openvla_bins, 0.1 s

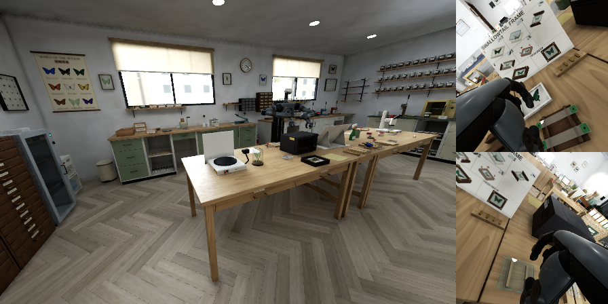R 911 -355 2192, 3 96 30, 11 29 -95, 18, tips 17 23 107, 26 70 109, 6 44 75, -13 40 67. L 1206 -349 2272, 4 95 30, -42 -26 87, 18, tips 17 -23 108, 26 -70 109, 6 -44 75, -13 -40 67. Base. Camera 1309, -4 -95 -30

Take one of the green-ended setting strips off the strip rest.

128 128 128 128 128 128 47 128 128 128 128 128 128 128 128 128 128 128 128 122 145 130 128 128 128 49 128 128 128 128 128 128 128 128 128 128 128 128 128 128 128
